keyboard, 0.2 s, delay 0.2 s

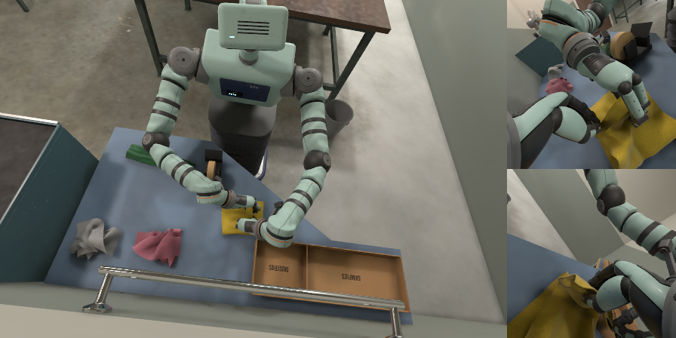R 86 821 232, 31 94 -13, 95 -31 -1, 0, tips 13 36 102, 18 48 105, 4 48 104. L 70 803 171, 12 98 19, 99 -11 -8, 0, tips 13 -37 102, 17 -45 104, 3 -46 104. Base. Camera 875, 10 90 43, 99 -11 0

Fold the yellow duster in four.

R> a11 f7 q1 l2 L> a15 f12 s1 l1
